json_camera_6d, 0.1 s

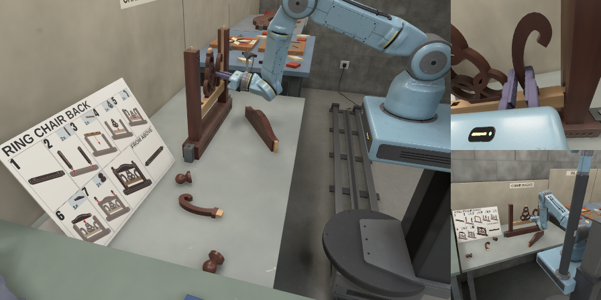R -22 -289 1179, -94 -31 12, 26 -47 84, 13. Base. Camera 573, 1 -85 -53
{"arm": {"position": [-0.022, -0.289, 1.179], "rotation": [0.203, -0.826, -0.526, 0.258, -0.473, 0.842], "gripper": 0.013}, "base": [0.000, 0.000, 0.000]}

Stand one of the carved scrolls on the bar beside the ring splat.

{"arm": {"position": [-0.022, -0.288, 1.179], "rotation": [0.198, -0.827, -0.526, 0.259, -0.474, 0.842], "gripper": 0.000}, "base": [0.000, 0.000, 0.000]}
